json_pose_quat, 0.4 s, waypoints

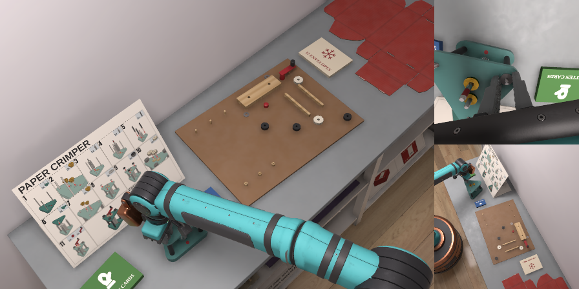R 485 378 134, 0 0 -100, -73 68 0, 19. Camera -152 376 1403, 55 -14 -82, -34 -94 -7
{"arm": {"position": [0.485, 0.378, 0.134], "rotation": [0.001, 0.398, -0.917, -0.001], "gripper": 0.019}}

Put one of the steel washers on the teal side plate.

{"arm": {"position": [0.485, 0.378, 0.133], "rotation": [0.000, 0.398, -0.917, -0.002], "gripper": 0.034}}
